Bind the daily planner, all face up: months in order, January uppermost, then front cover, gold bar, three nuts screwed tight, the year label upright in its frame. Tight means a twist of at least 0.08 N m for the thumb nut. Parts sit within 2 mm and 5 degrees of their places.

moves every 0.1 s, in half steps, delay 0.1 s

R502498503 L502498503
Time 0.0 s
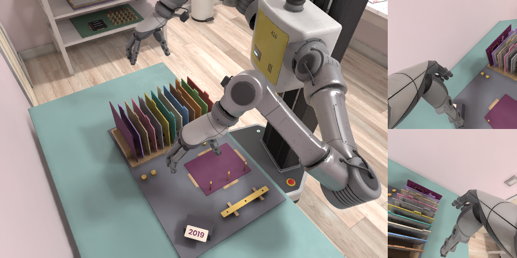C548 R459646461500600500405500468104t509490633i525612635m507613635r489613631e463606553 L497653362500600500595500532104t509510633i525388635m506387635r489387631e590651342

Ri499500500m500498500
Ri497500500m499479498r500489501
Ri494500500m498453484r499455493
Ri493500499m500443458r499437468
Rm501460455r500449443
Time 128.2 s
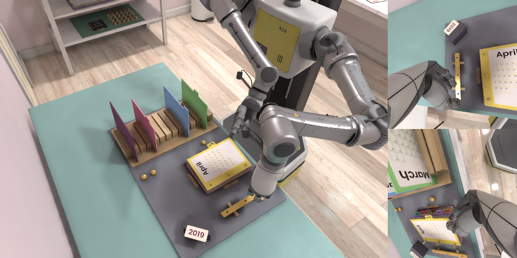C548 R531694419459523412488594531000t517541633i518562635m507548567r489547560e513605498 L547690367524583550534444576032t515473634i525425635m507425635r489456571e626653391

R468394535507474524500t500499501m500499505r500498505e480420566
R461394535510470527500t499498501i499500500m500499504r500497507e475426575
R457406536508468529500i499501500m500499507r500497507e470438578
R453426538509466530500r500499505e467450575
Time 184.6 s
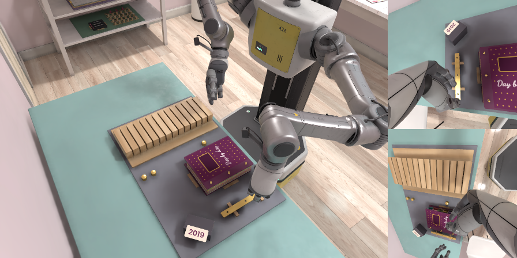C548 R511671439498521402493598521000t517539634i517563635m507547580r489543571e490580541 L547690367524583550534444576032t515473634i525425635m507425635r489456571e626653391

R448450562497498492500e430532612
R454454560497496492500e443534607
R462460554498496494500
R473470541497496495500
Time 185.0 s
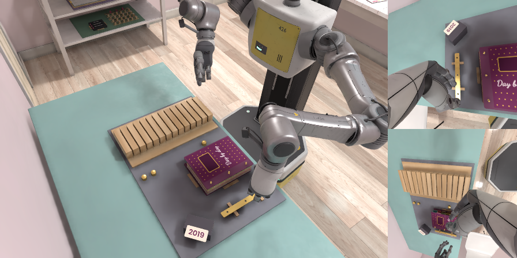C548 R500660451500519402498598519000t517539634i517563635m507547580r489543571e477585565 L547690367524583550534444576032t515473634i525425635m507425635r489456571e626653391

R484482526
R492492513
hold
hold
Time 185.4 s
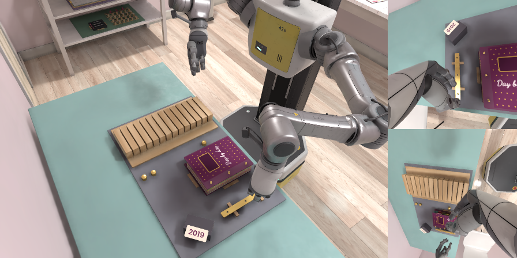C548 R496656457502518402499598518000t517539634i517563635m507547580r489543571e473590576 L547690367524583550534444576032t515473634i525425635m507425635r489456571e626653391

hold
L500498503497494500500
L497500500492488499500
L495504496484478499500
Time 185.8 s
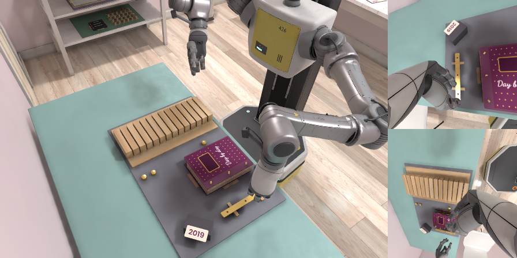C548 R496656457502518402499598518000t517539634i517563635m507547580r489543571e473590576 L547690367523583550533445577032t515473634i525425635m507425635r489456571e626653391

L491508494480470500500
L488510494477464499500
L487512495474460499500
L487512495472458498500e487492499
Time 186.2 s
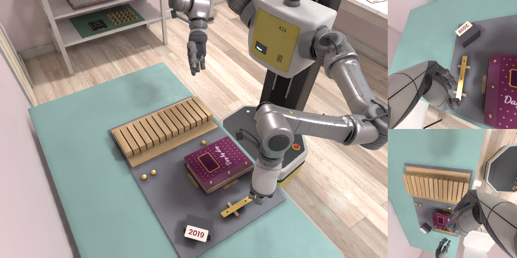C548 R496656457502518402499598518000t517539634i517563635m507547580r489543571e473590576 L544692365514589543515455588032t515473634i525425635m507425635r489456571e626654391

L488512494473460497500e482486498
L487510492474460499500e476490500
L485512493474460499500e471486501
Re499502496 L485512493473460500500e467476502
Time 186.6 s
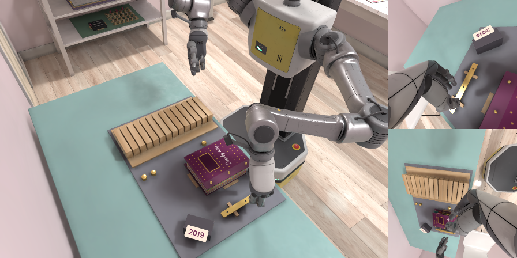C548 R496656457502518402499598518000t517539634i517563635m507547580r489543571e473590576 L541696362505596527486474595032t515473634i525425635m507425635r489456571e623652391

L487512495473460500500e462472502
L487510495474460499500e453472504
L487512495477464499500e452478505
L490508497483474497500e462482505
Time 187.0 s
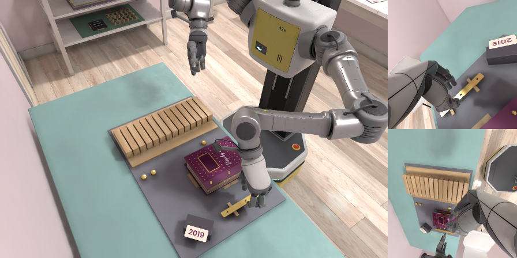C548 R496656457502518402499598518000t517539634i517563635m507547580r489543571e473589576 L538699360500600509458492590032t515473634i525425635m507425635r489456571e616646391

L494504499489484498500e473488504
hold
hold
L501498502500500500500
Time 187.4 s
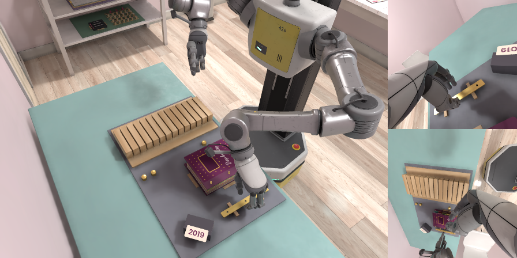C548 R496656457502518402500598518000t517539634i517563635m507547580r489543571e473589576 L536700358500600500446500584032t515473634i525425635m507425635r489456571e611643392

hold
hold
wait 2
L500506503
L500516503
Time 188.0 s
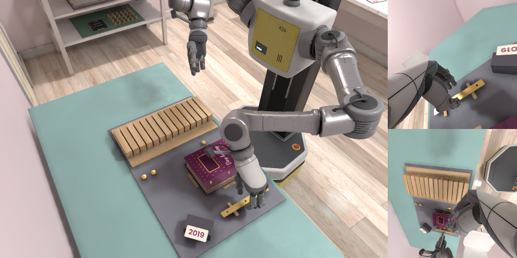C548 R496656457502518402499598518000t517539634i517563635m507547580r489543571e473589576 L536700358500600500446500584032t515473634i525425635m507425635r489456571e611643392

L497526502500498500500
L497530502
L498526501
L501516502
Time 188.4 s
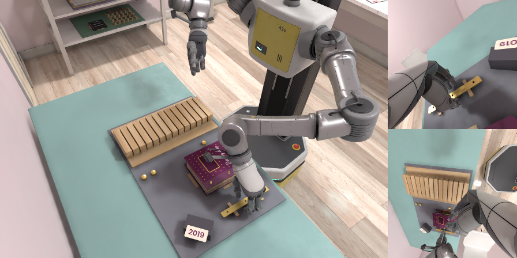C548 R496656457502518402500598518000t517539634i517563635m507547580r489543571e473589576 L535707359500600500445500584032t515473634i525425635m507425635r489456571e610646392

L501508502
hold
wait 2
Lt501496500i500503500m500503500
Lt501495500i500504500m500505500
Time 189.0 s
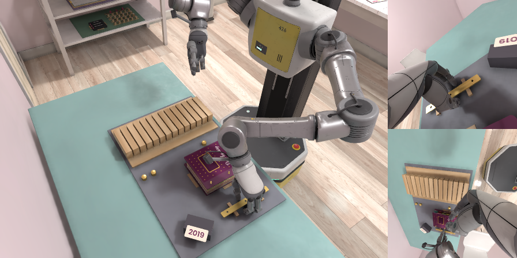C548 R496656457502518402499598518000t517539634i517563635m507547580r489543571e473589576 L535708358500600500445500584032t515473634i525425635m507425635r489456571e610648392

L501500502t501495500i500504500m500505500
Lt501494500i500504500m500505500
Lt501494500i500504500m500505500
Lt501493499i500504500m500505500
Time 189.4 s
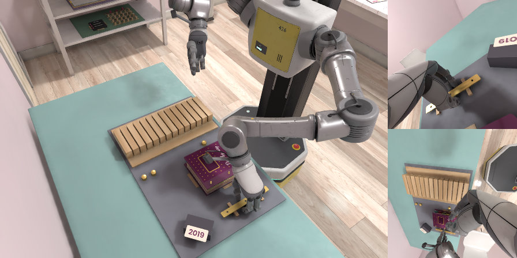C548 R496656457502518402500598518000t517539634i517563635m507547580r489543571e473589576 L535708359500600500445500584025t515472635i525430635m507431635r489456571e610648392

Lt501491499i500504500m500505500
Li500504500m500505500
Lt501493499i500504500m500503500
Lt501497499i500505500m500500499
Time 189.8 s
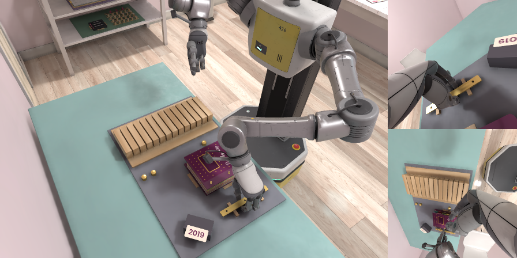C548 R496656457502518402500598518000t517539634i517563635m507547580r489543571e473589576 L535708359500600501445500584017t515469635i525435635m507436636r489456571e610648392

Li500505500
Lt501493499i500500499m500503499
Lt501488498i499501499m500505499r500500498
Lt502486497i499502499m500506499r500500497
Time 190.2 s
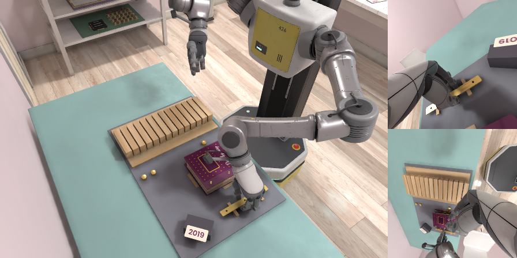C548 R496656457502518402500598518000t517539634i517563635m507547580r489543571e473589576 L535708359500600500445500584016t515469635i526438636m507437635r489456571e610648392

Lt502487496i499503499m500505498r500500497
Lt501487497i500504499m500506498r500500497
Lt501488497r500500497
Lt501487497r500500497
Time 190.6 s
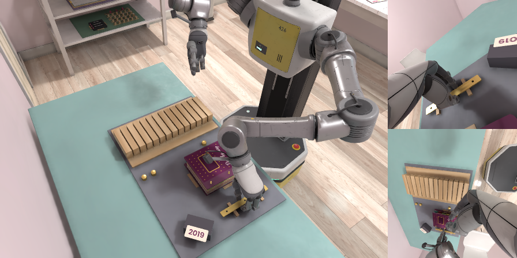C548 R496656457502518402500598518000t517539634i517563635m507547580r489543571e473589576 L535708359500600500445500584014t516467635i525437635m507437636r489456568e610648392

hold
L503496500t501487497m499506497r500499497
L503490500
L499474506
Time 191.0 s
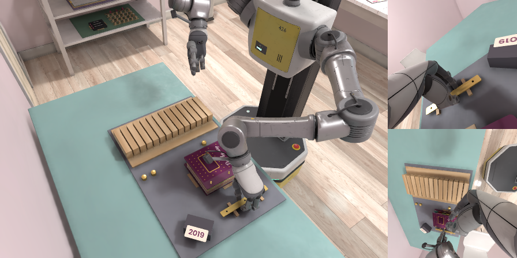C548 R496656457502518402500598518000t517539634i517563635m507547580r489543571e473589576 L535708359500600500445500584014t516467635i526437635m507437636r489456564e610648392

L495456513t501488497r500499498e492474503
L487444524e483450507
L481438538e474436511
L472448550500502500500t501488497r500499499e469436515
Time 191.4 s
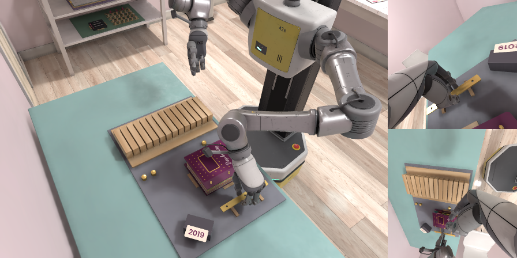C548 R496656457502518402499598518000t517539634i517563635m507547580r489543571e473589576 L534700361500600500445500584014t516467635i526437636m507437636r489455561e609641392

L466468556e461444518
L466486556e452454519
L466498556e453474516
L470502548e462488512
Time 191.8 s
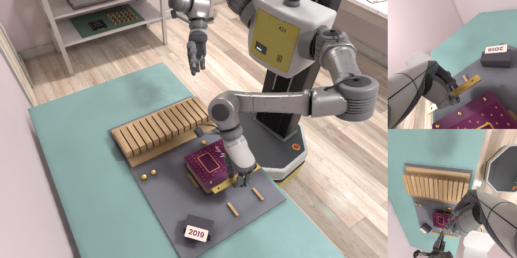C548 R496656457502518402499598518000t517539634i517563635m507547580r489543571e473589576 L528693371500600500446500584014t516467635i526437636m507437636r489454560e602629396

L482502533e468492510
L491500519e479492508
hold
L500498503
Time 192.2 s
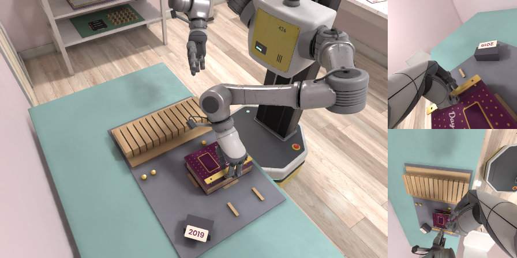C548 R496656457502518402500598518000t517539634i517563635m507547580r489543571e473589576 L523694379500600500446500584014t516467635i526437636m507437636r489454560e597626398

hold
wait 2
L501500502
L503502500500500497500
L504504499
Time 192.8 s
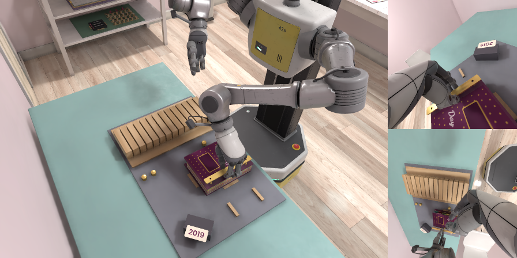C548 R496656457502518402500598518000t517539634i517563635m507547580r489543571e473589576 L523694379500600500446500584014t516467635i526437636m507437636r489454560e596626398

L504506499500502497500
L504506499
L503506500
L501506502
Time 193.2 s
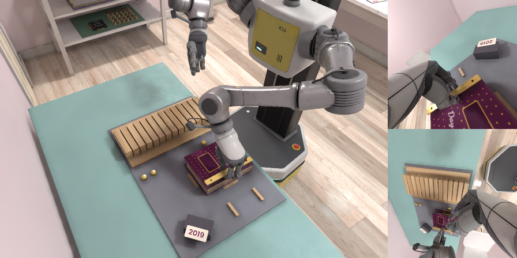C548 R496656457502518402500598518000t517539634i517563635m507547580r489543571e473589576 L523696379502600501447501584014t516467635i526437636m507437636r489454560e596627398

L501506502
L501506502
hold
L501502502t502489497m499508496
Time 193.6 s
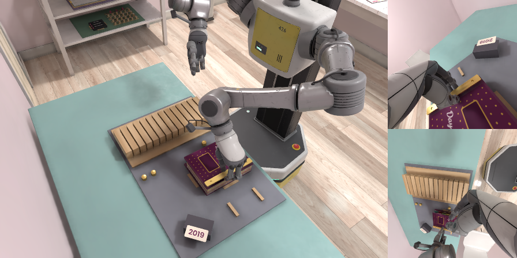C548 R496656457502518402500598518000t517539634i517563635m507547580r489543571e473589576 L523697378502600501447501585014t516467635i526437636m507437636r489454560e596628398

hold
hold
hold
hold
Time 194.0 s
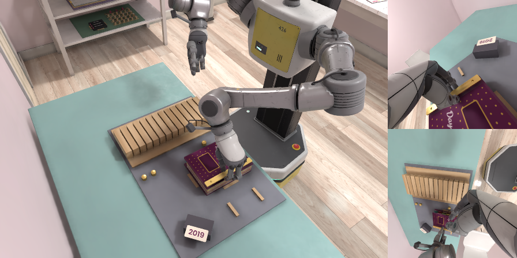C548 R496656457502518402500598518000t517539634i517563635m507547580r489543571e473589576 L523697379502600501447500585014t516467635i526437636m506438635r489454560e596628398

Lt501494499i499502499m500504498
Lt500499500i500500501m500501500
Lt500501500i500499500m500499500
hold
Lt500502500i500499499m500500499
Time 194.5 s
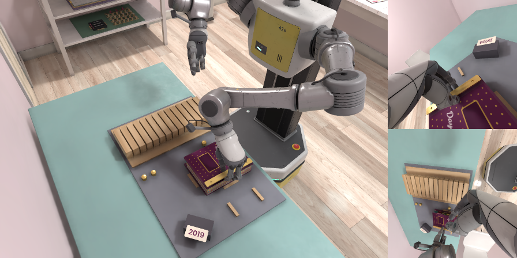C548 R496656457502518402500598518000t517539634i517563635m507547580r489543571e473589576 L523697378502600501447500585016t515468635i526436636m506436636r489454560e596628398

Li500499500m500499500
Lt499506500i500495500m500495500r500500501
Lt499509500i500491500m500490500r500502505
Lt499509500r500501506
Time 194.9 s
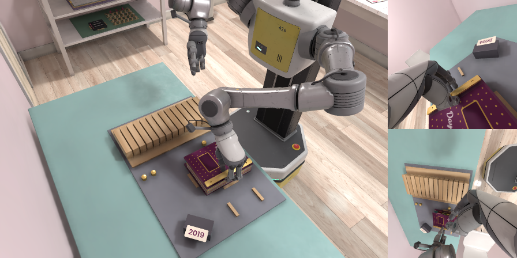C548 R496656457502518402500598518000t517539634i517563635m507547580r489543571e473589576 L523698378502600501447500584021t515470635i526432636m506432636r489454561e596628398

Lt499508500m500496500r500501506
Lr500501505
Lt499504500r500501504
Lt500503500r500501503
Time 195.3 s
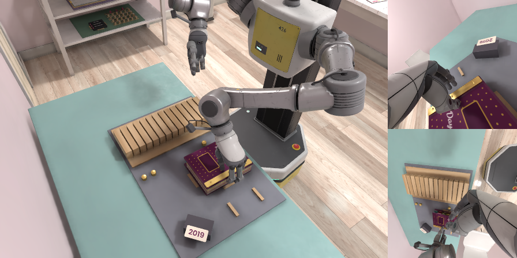C548 R496656457502518402500598518000t517539634i517563635m507547580r489543571e473589576 L523698378502600501446500584034t514476634i526426636m506426636r489456569e596628398

Lt500502500
L502494503t500501500
L502484503
L501468502t500498500
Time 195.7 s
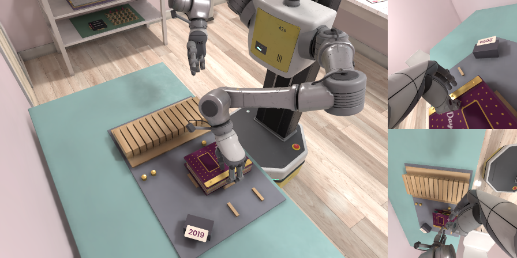C548 R496656457502518402500598518000t517539634i517563635m507547580r489543571e473589576 L523697379502600501447500585035t514477634i526426636m506426636r489457571e596628398

L501450502t501496500e497462512
L501428502e495438521
L500406503e495424528
L500396503e498430528
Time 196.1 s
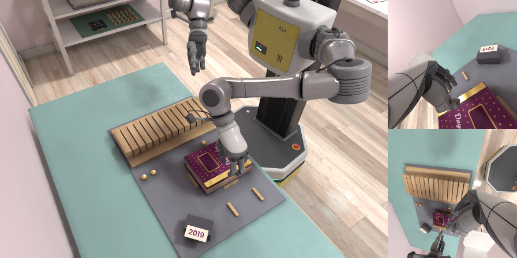C548 R496656457502518402500598518000t517539634i517563635m507547580r489543571e473589576 L523685378502600501446500584031t515473634i526426636m506426636r489457571e597620400

L501396502e497430534
L501414502e496440532
L500438503e493454527
L501466502e491472519
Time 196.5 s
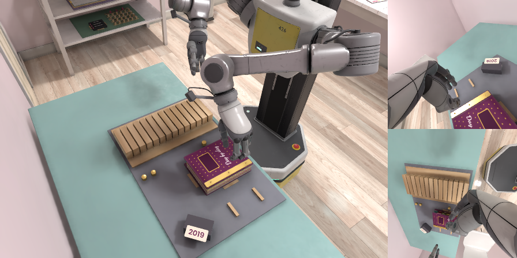C548 R496656457502518402499598518000t517539634i517563635m507547580r489543571e473589576 L523666379502600501446500584031t515473634i526426636m506426636r489457571e598604407

L501484502e493488510
Le492498503
hold
hold
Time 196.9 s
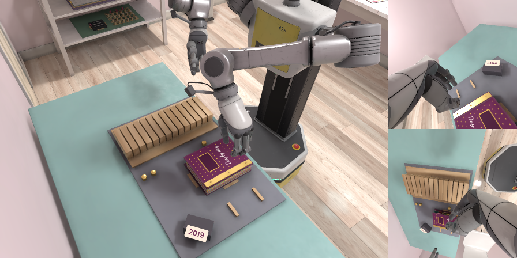C548 R496656457502518402500598518000t517539634i517563635m507547580r489543571e473589576 L523663379502600501447500585031t515473634i526426636m506426636r489457571e597600409

hold
B500503499
B501510496
B502521491
B502533487
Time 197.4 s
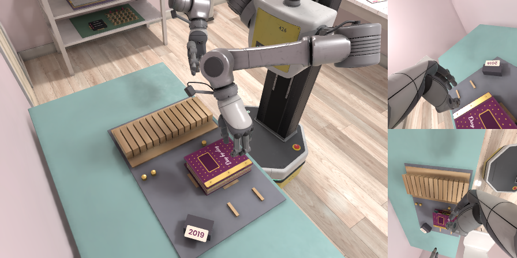C548 R496656457502517402500598517000t517539634i517563635m507547580r489543571e474589575 L523663378502600500447501585031t515473634i526426636m506426636r489457571e598600408

B503543483
B504551479
B505558476
B505564474
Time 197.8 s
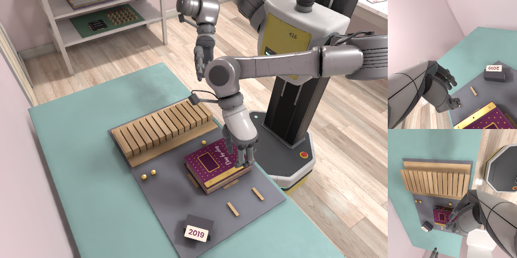C548 R503656447497518402500598518000t517539634i517563635m507547580r489543571e486589567 L525663368502600500451501587031t515473634i526426636m506426636r489457571e601600394

B506566473
B506567472
B506567473
B505564474
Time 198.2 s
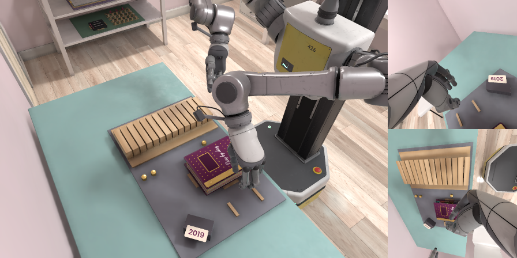C548 R511656433489518402502598518000t517539634i517563635m507547580r489543571e503589553 L527663351502600500458501591031t515473634i526426636m506426636r489457571e604600372

B505558476
B504551479
B503543483
B502533487
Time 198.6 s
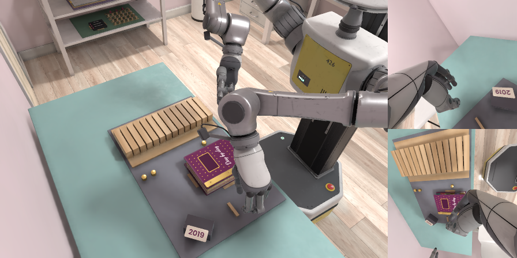C548 R517656418482518403503598518000t517539634i517563635m507547580r489543571e519589540 L528663336502600500465500594031t515473634i526426636m506426636r489457571e606600351

B502522491
B501510496
hold
hold
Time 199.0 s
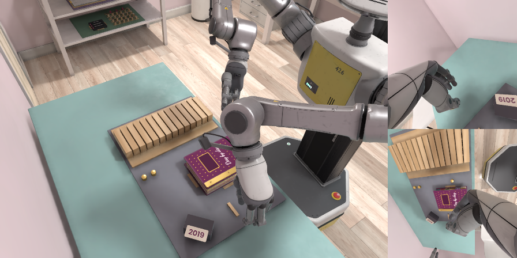C548 R520656412479518404503598518000t517539634i517563635m507547580r489543571e524589534 L528663330502600500468500595031t515473634i526426636m506426636r489457571e607600343

hold
hold
hold
hold
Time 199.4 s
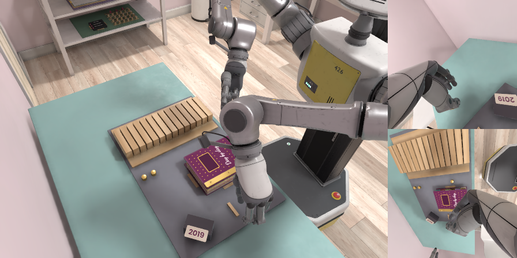C548 R520656413479518404504598517000t517539634i517563635m507547580r489543571e524589534 L528663331502600500467501595031t515473634i526426636m506426636r489457571e607600343

hold
hold
R503504500e496510498 L503504500e494510502
R503518500e496524498 L503518500e494522502
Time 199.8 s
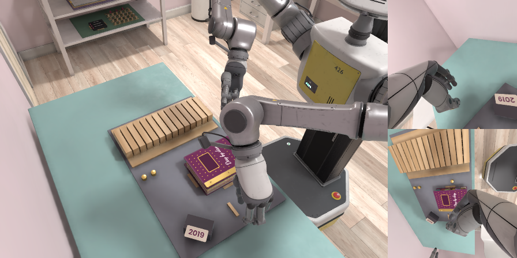C548 R520656413479518404504598517000t517539634i517563635m507547580r489543571e524589534 L528663331502600500467501595031t515473634i526426636m506426636r489457571e607600343

R501534502e496538498 L501534502e494538502
R501546502e495546496 L501546502e493548500
R501552502e495548493 L501552502e493552497
R503550500e495546493 L501548502e494550499
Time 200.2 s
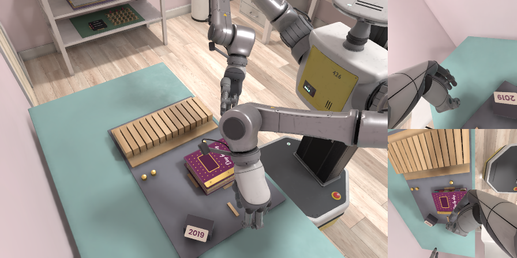C548 R520663413479518404504598517000t517539634i517563635m507547580r489543571e524595534 L528670331502600500467501595031t515473634i526426636m506426636r489457571e607607343

R503540500e498546497 L501540502e494544502
R503538500e497546500 L503536500e494544502
R501540502e496546498 L503538500e496546501
R503542500e496546498 L501542502e496546501
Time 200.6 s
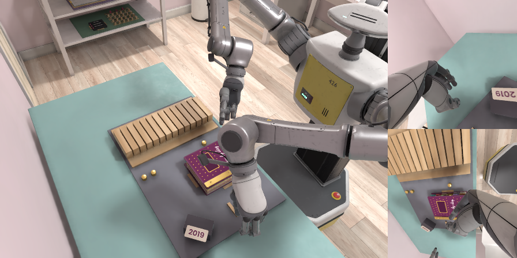C548 R520673413479518404504598517000t517539634i517563635m507547580r489543571e524605533 L528680331502600500467501595031t515473634i526426636m506426636r489457571e607616343

R503536500e497546500 L501538502e494544502
R503526500e500544503 L501524502e496538505
R501510502 L501508502
hold
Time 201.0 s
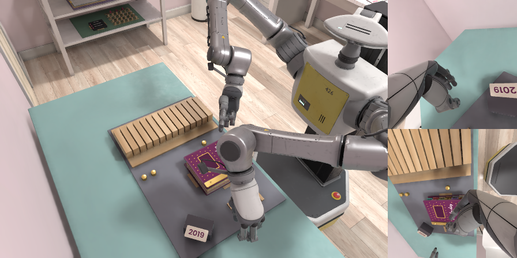C548 R520681413479518404504598517000t517539634i517563635m507547580r489543571e524614534 L528688331502600500467501595031t515473634i526426636m506426636r489457571e607625343

hold
L503502500
hold
R502500503 L502500503500502500500
